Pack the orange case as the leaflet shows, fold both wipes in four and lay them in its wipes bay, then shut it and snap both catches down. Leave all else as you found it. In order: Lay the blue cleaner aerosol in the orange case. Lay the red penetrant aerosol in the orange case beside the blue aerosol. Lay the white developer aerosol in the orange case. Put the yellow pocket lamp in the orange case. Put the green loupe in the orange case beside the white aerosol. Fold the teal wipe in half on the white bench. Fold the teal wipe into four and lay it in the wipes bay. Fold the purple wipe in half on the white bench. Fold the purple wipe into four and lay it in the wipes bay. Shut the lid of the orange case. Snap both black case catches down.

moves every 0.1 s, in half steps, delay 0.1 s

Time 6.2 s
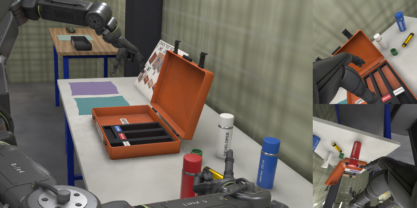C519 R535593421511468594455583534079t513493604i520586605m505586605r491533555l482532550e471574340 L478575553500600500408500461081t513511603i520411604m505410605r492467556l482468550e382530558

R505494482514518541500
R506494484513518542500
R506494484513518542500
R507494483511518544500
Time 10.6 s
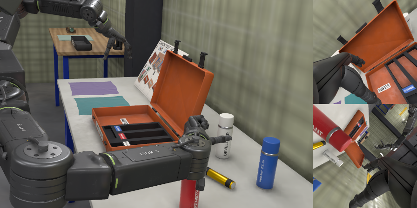C519 R542589464576505565435500576079t513493604i520586605m505586605r491533555l482532550e461576382 L469575604500600500410500456081t513511603i520411604m505410605r492467556l482468550e373530605

B554507502
B555507502
B553507503
B548507503
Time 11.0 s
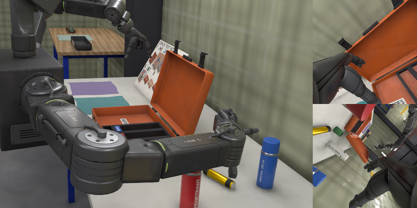C519 R560589477576505565435500576079t513493604i520586605m505586605r491533555l482532550e476576392 L487575617500600500410500456081t513511603i520411604m505410605r492467556l482468550e388530615

B541506502
B532504501
B521502501
B510501501
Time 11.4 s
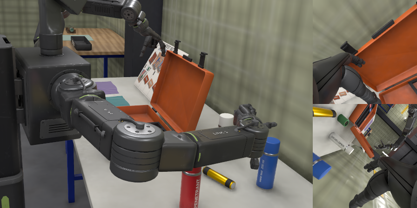C519 R574589488575505565435500576079t513493604i520586605m505586605r491533555l482532550e491576403 L499576627500600500411499455081t513511603i520411604m505410605r492467556l482468550e401530625

hold
hold
hold
hold
